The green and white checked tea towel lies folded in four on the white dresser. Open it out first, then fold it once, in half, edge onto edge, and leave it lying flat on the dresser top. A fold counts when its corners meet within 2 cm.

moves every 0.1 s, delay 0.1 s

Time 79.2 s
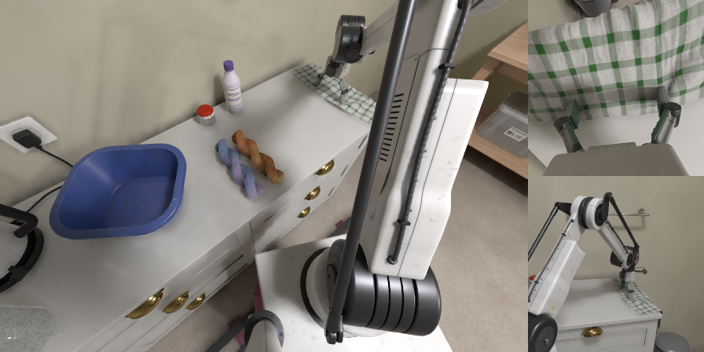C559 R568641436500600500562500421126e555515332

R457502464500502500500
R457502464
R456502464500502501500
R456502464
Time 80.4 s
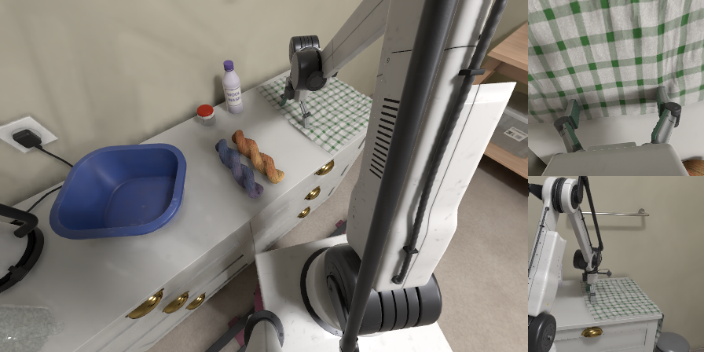C559 R527641403501600500557500418126e539501313

R455502466
R456502466500502500500
R461502470
R468502475
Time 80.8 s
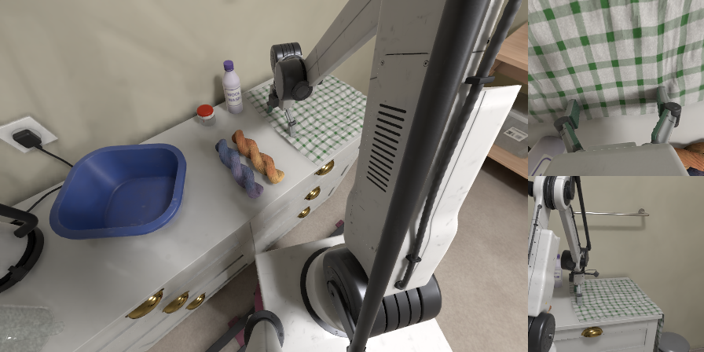C559 R514641393501600500556500417126e534498307

R479502484
hold
hold
hold
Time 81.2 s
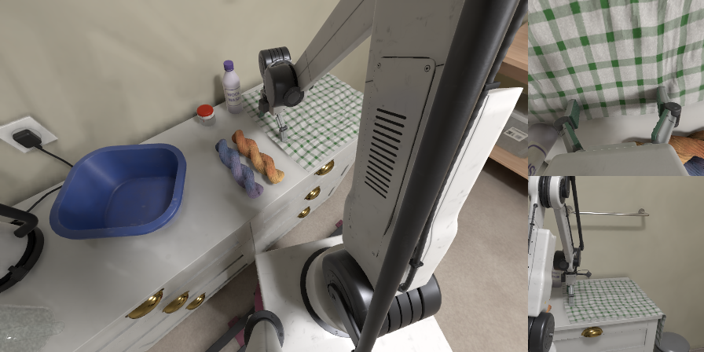C559 R507641388501600500556500417126e531497304

hold
hold
hold
hold
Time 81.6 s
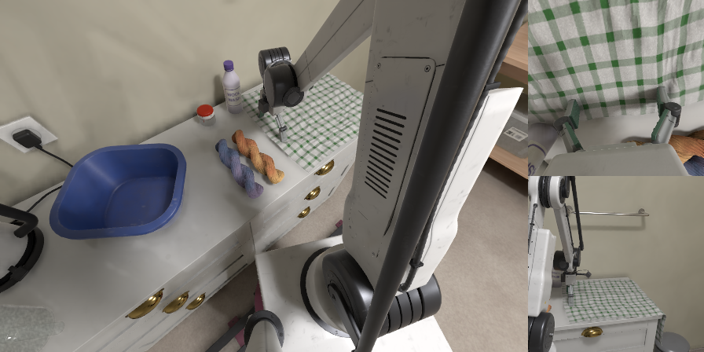C559 R507641388500600500556500417126e531497304

hold
R500492500
R501480501500502500494
R508468507500506500500
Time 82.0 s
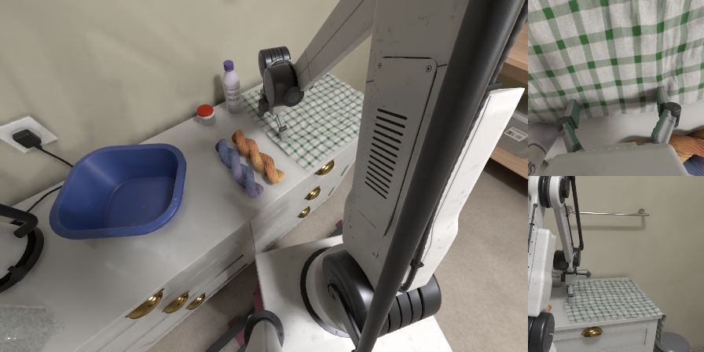C559 R507640388500600500556500417126e531497304

R519463516500511500484
R533471529500520500500
R546482540500527501473
R554492547500532500500
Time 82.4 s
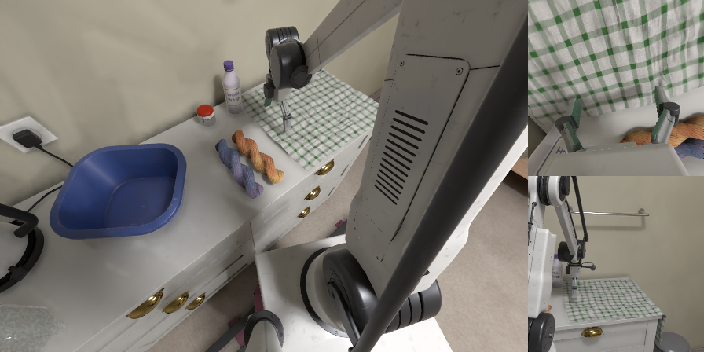C559 R513630393500600500544500410119e535494299

R558496551500534500475
R559498552500535500500
R559499552501535500489
R560499552501535499500
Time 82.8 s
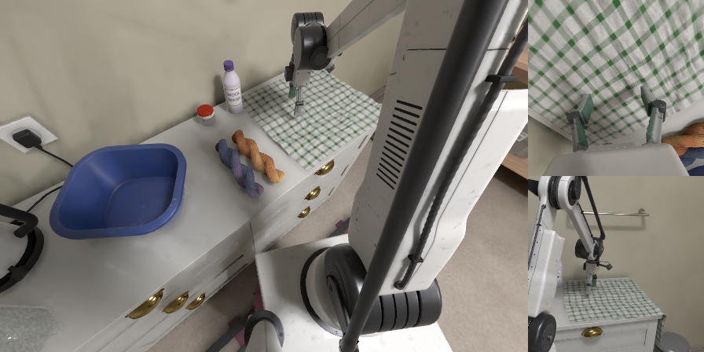C559 R531629409499600499508499400086e540497307

R559499552501535499485
R559498552500535499500
R559499552500535500485
R560499551500535500500
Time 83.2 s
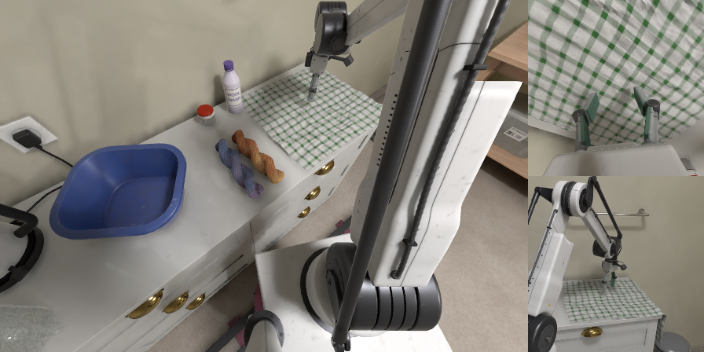C559 R550628425500600499470499405065e546503317

R559499551501535499485
R557499549501534499500
R553499546501531499492
R544499538501526500500
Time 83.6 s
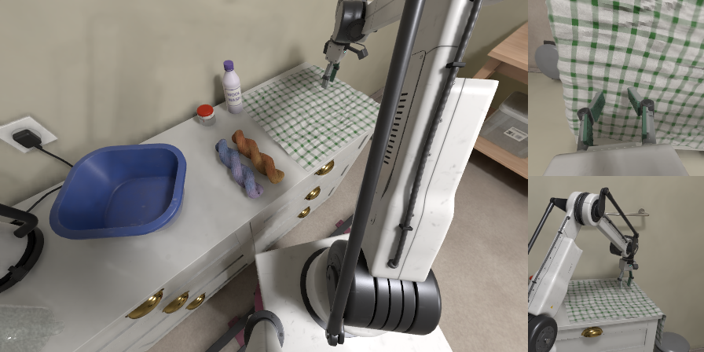C559 R568628441500600499437499422044e553512328

R533499529501519500500
R520499518501512500500
hold
hold
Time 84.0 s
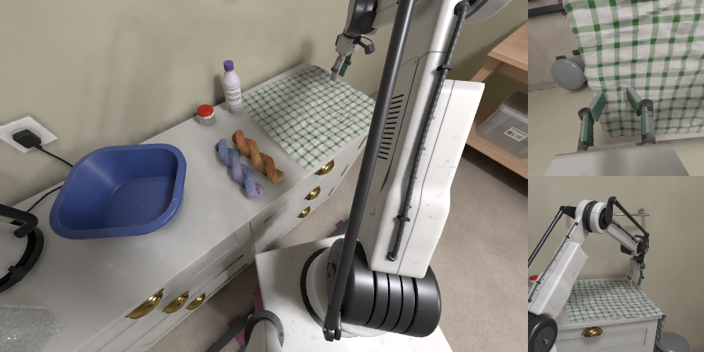C559 R578628450499600500422500437042e559519334

hold
R500500500500500499500
hold
hold
R500509500
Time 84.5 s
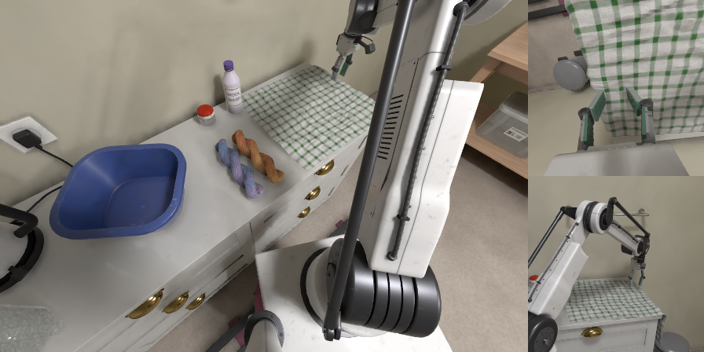C559 R579628451500600500422500438042e559519335

R500518500
R500524500
R500525500
R500522500
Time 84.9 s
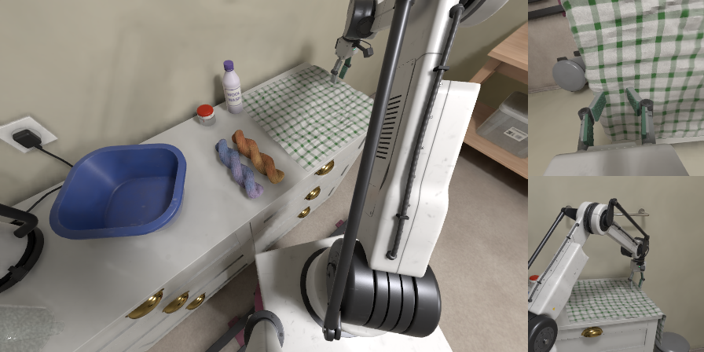C559 R579632451500600500422500438042e559521336

R500520500
R500514500
hold
hold
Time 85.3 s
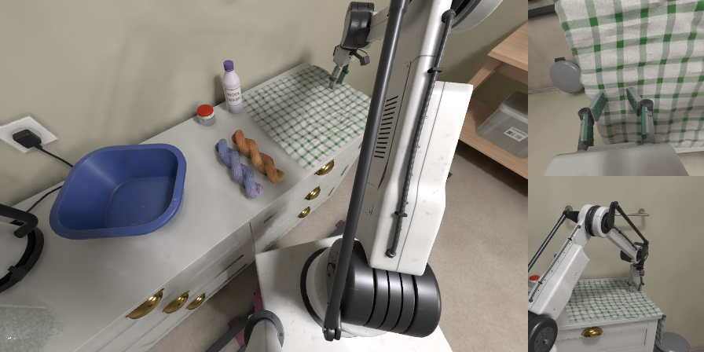C559 R579638451500600500422500438042e559523338

hold
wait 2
R499501500500500500490
R499501499500500500490
R498501499500500500490
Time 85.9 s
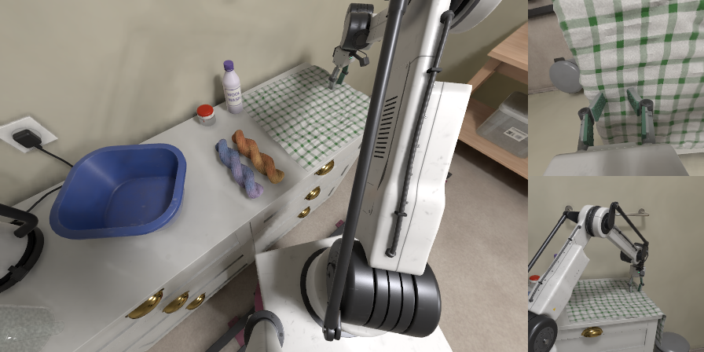C559 R579639451500600500422500438041e560523339

R498501498500500500490
R498501498500500500490
R498501498500500500490
R498501498500500500490
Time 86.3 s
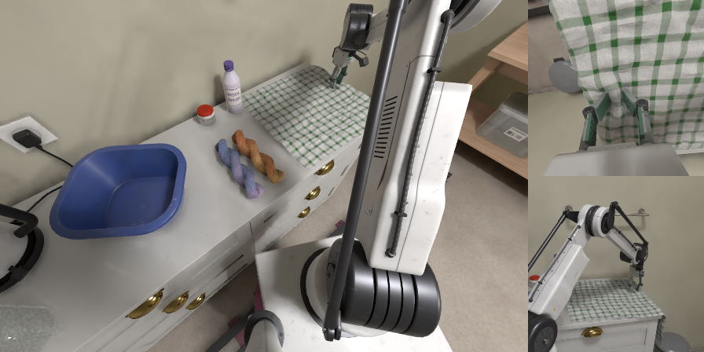C559 R578639450500600500422500438022e559523338

R498501499500500500492
R498501499500500500494
R498501499
hold
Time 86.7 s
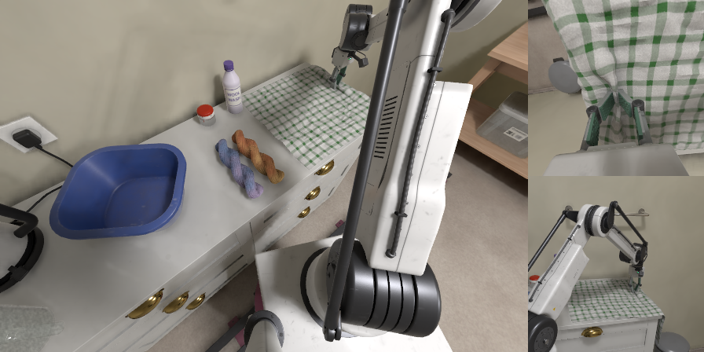C559 R577639450500600500422500438003e559523338

hold
hold
hold
R495492496
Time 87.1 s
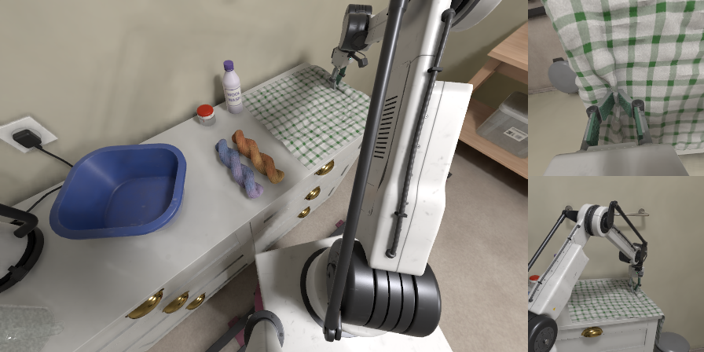C559 R577639450500600500422500438003e559522338

R489482491
R478471483
R468465475
R457468467
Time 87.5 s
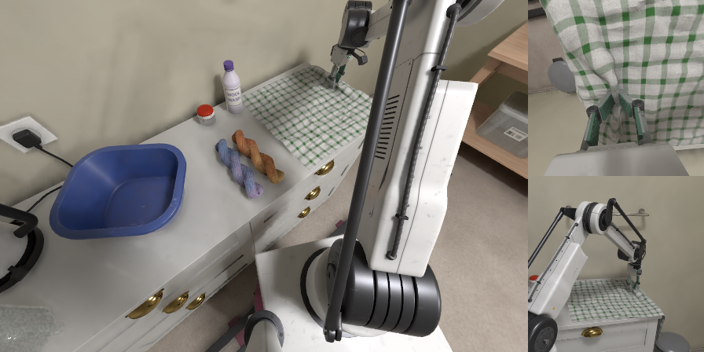C559 R574635447500600500422500438003e557519335

R448475460
R442482456
R439487455
R438492454
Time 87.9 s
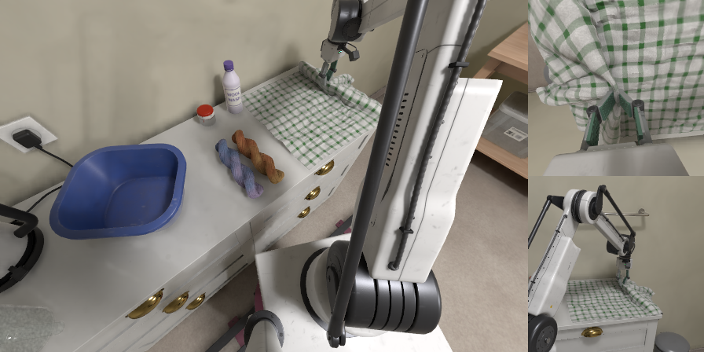C559 R560626436500600501422501438003e551508324

R439498454
R439505454
R440510455
R442514457
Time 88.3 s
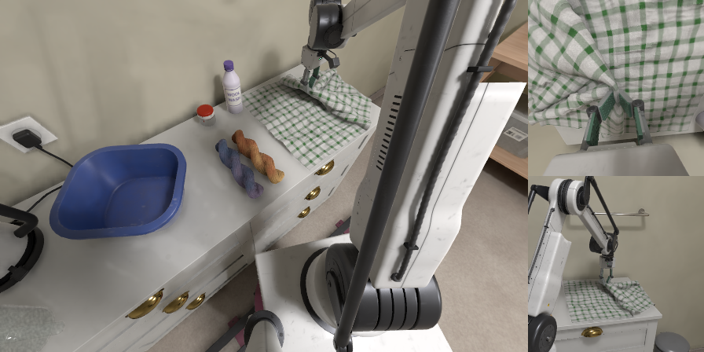C559 R540624422501600501422501438003e543501313

R446516460
R456514467
R467511475
R480507485
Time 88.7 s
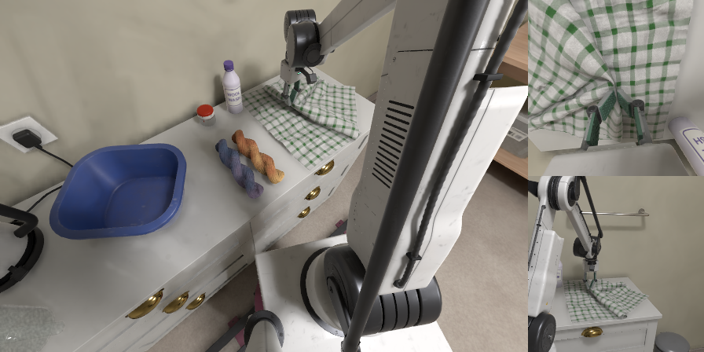C559 R523629409501600501422501438003e538498308

hold
hold
hold
hold
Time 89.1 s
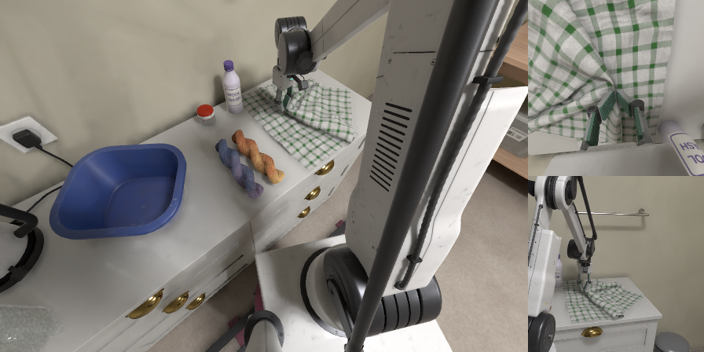C559 R518631406500600500422501438003e536498307

hold
hold
R500499500500500500521
R500498500500500500540
R500496500500500500539
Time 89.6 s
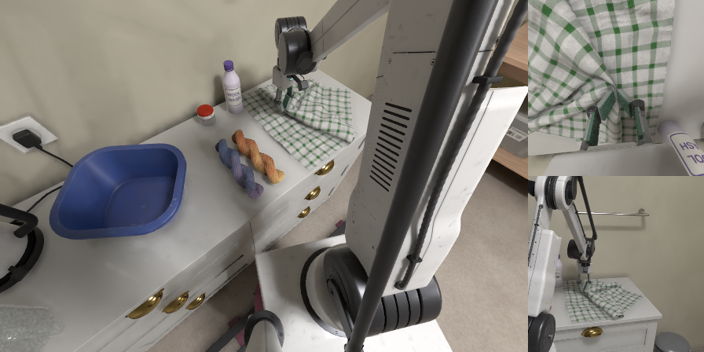C559 R518631406500600500422500438010e536498307

R500492500
R500484500
R501475501500499500500
R508470509500493500500
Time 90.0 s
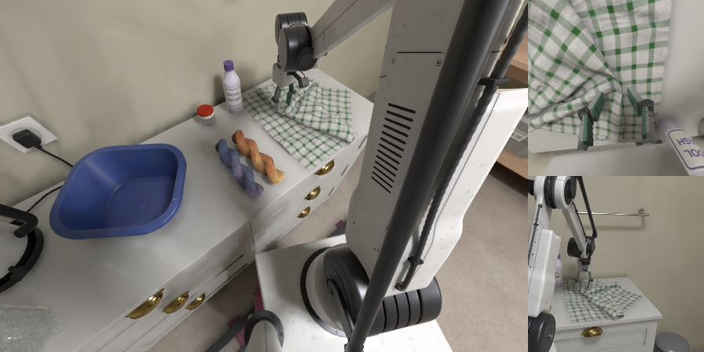C559 R518627406500600500422500438045e536497305

R517470519500486500500
R528478533500477500500
R537488543500470500500
R543496550500465500500
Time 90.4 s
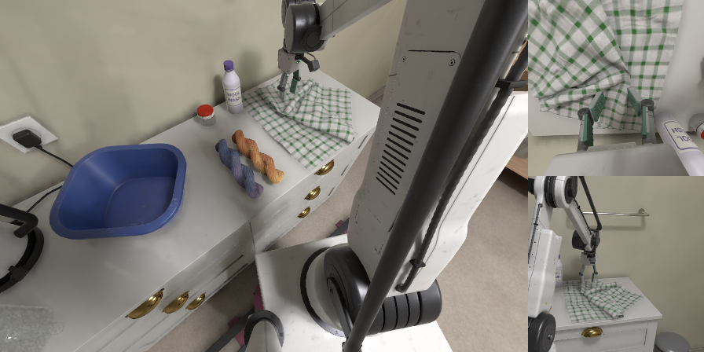C559 R523619412500600500433500426045e538496304

R545499554500462500497
R546500554500461500500
R546501555501461500500
R547501555501462500500
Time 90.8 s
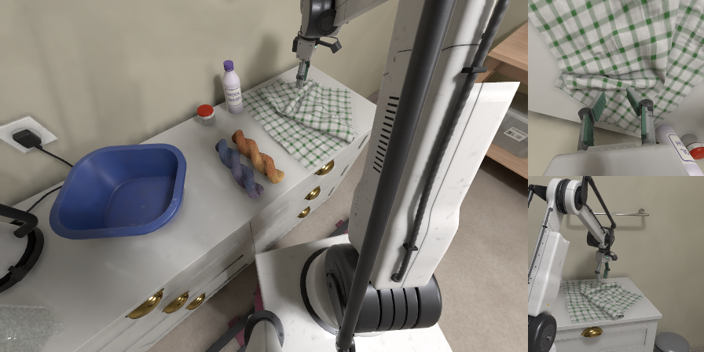C559 R537618428500600499468499405042e542502314

R546501554501462500500
R544501552501463500500
R541501548501465499500
R534501539501471499500
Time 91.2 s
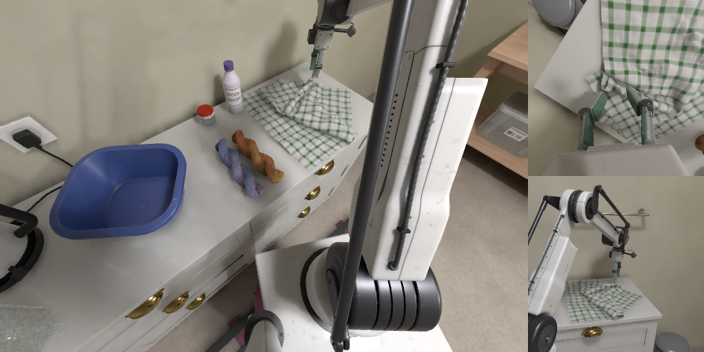C559 R551619445499600499508499400042e547510326

R526501530501479499500
R516501518501487500500
hold
R503500503
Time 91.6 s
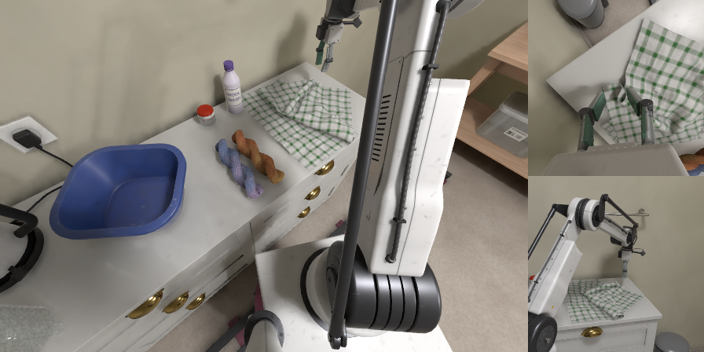C559 R559619454500600500530500405042e551517334

hold
hold
hold
R493502506498498505496
R486505512496496510493
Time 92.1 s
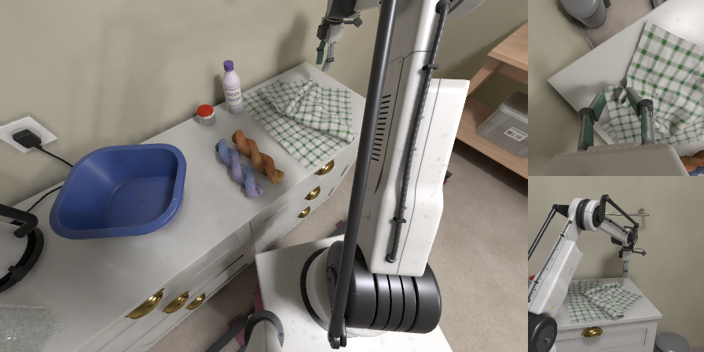C559 R560619455500600500532500405042e551518335

R478509519493493516500
R474513522492492520500
R476520519493493518500
R483527514495495514500
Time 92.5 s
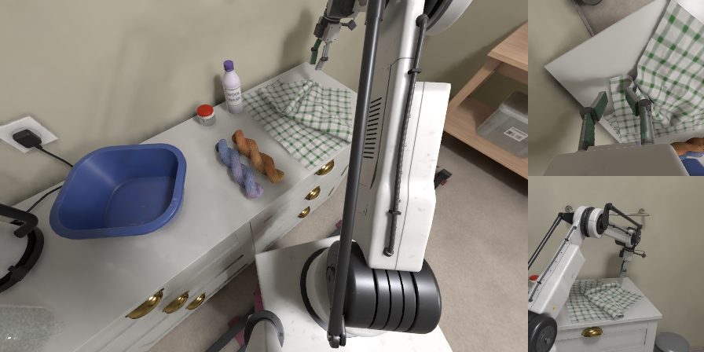C559 R553622460484598493538499408035e553525341

R491531505
R498532498
R503526492
R506519487
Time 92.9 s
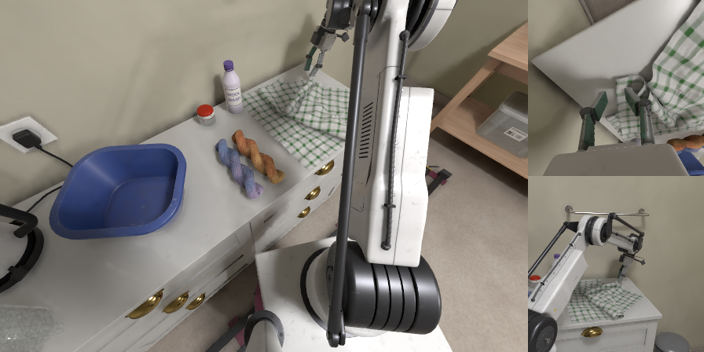C559 R550631462475596489541500409035e554535348

R507513484
R508510483
R506510486
R504510490
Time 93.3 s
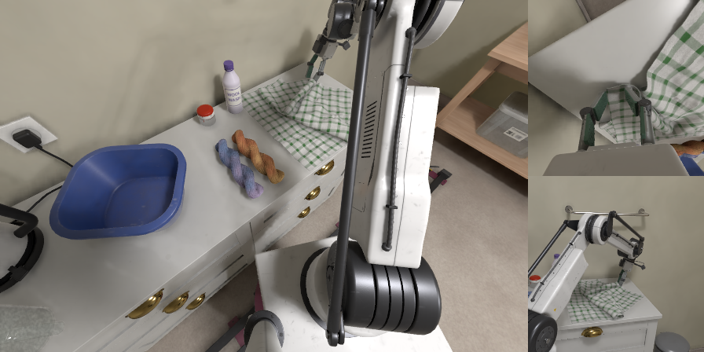C559 R552636457475596489541500409035e555533347

R502508495
R501505498
hold
hold
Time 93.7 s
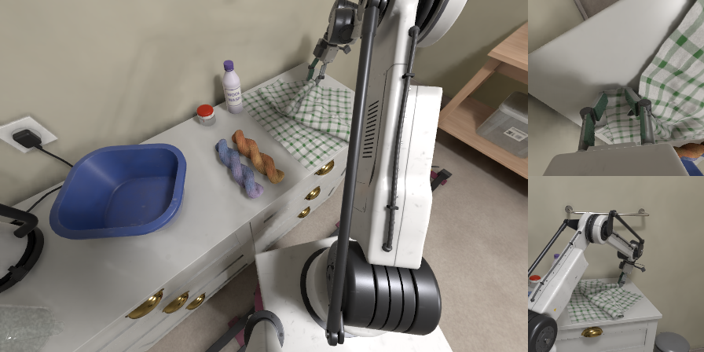C559 R553638456475596489541500409035e556532346

R500501501500500500492
R499501501500500500490
R499501502500500500490
R499501502500500500490
R499501502500500500490
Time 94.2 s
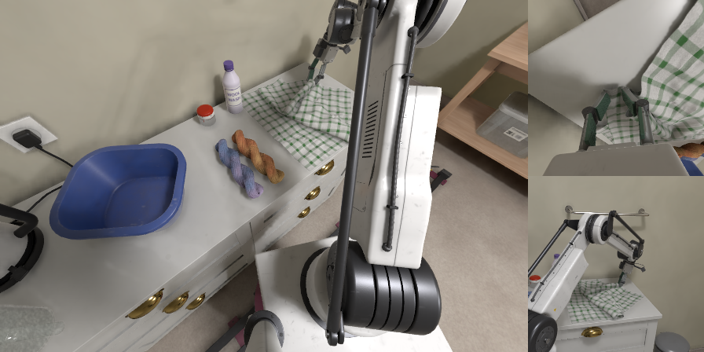C559 R553638456475596489541500409023e556532346

R499501502500500500491
R499501502
R499501502500500500495
R499501502
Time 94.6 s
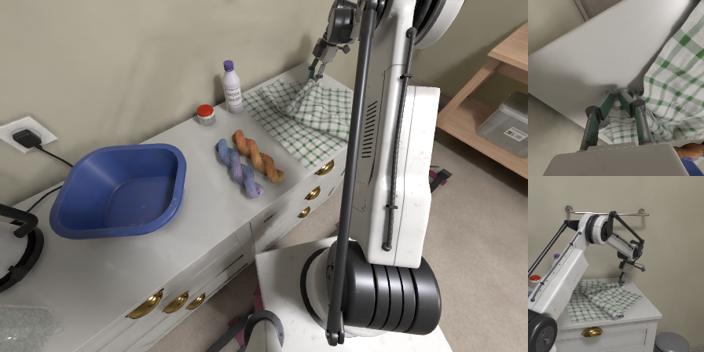C559 R553638457475596489541500409007e555533347

R499500502
hold
R499501501
R499501500500500500490
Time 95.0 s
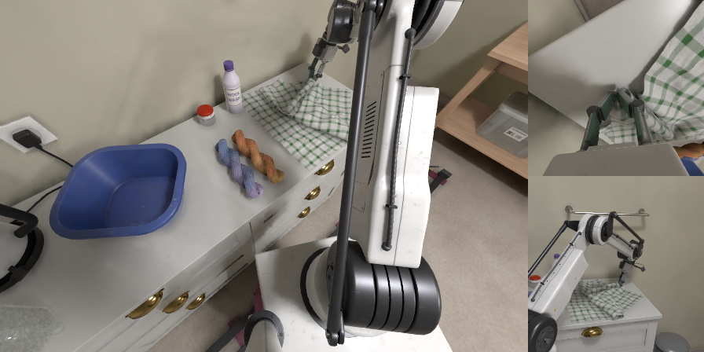C559 R553638457475596489541500409003e555533347

hold
hold
R504496509501498499500
R509490518502497497500
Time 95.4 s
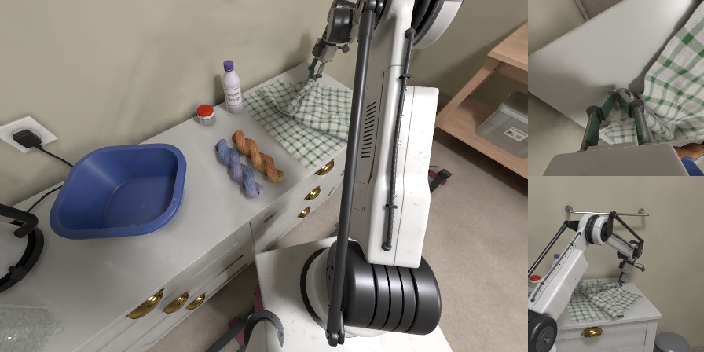C559 R552638457475596489541500409003e555533347

R518482531503494495500
R525474539505492492500
R532468539509489486500
R535465533513487480500
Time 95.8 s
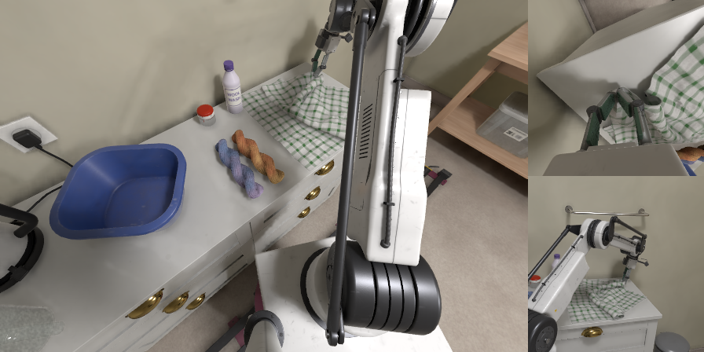C559 R558632466481598490547500412003e556538350

R530461516517487475500
R521458498519487473500
R505457477519488474500
R492457461518490476500
